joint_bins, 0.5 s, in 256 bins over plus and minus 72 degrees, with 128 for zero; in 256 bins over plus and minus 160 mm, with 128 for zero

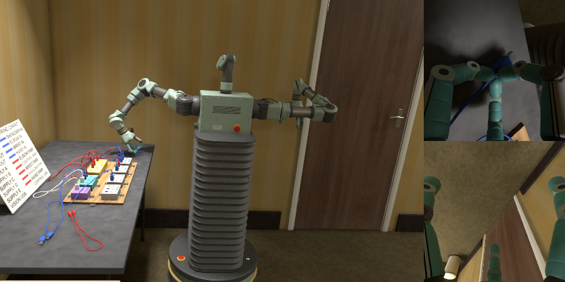R joints 97 101 -68 129 -133 149 150, 231 -474 274, 0 0 -100, 100 0 0, 142, tips 0 -82 147, 71 41 147, -71 41 147. L joints 104 37 132 92 -88 -85 14, 289 503 27, 12 -53 -84, 17 -82 54, 6, tips 0 14 131, 9 -4 132, -9 -3 132. Torso joints 312. Base. Camera -1807 252 719, 96 -10 -27, -9 -99 7

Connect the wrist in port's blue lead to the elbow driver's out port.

128 128 128 128 128 128 128 255 128 128 128 128 128 128 128 128 128 134 127 124 131 125 127 129 0 128 128 128 128 128 128 129 129 128 128 128 128 128
